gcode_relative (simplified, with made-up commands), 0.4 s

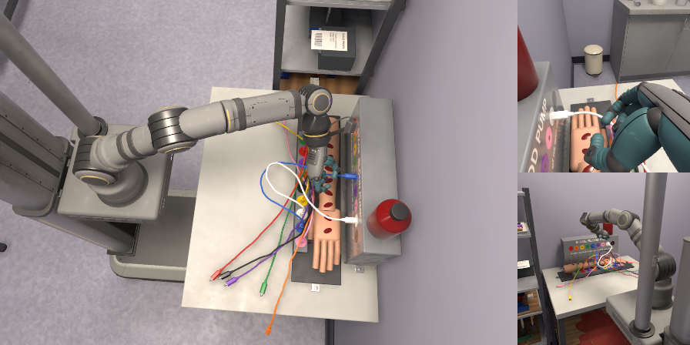R 635 -9 1044, 60 -22 -77, -51 -85 -16, 6, tips 15 26 91, 15 53 92, 5 37 63. Base. Camera 481 -314 1901, -3 35 -94, 100 7 -1

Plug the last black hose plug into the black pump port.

G91 G1 X-43.2 Y-69.3 Z-9.0 A4.8 B-7.8 C-37.8 S6.5
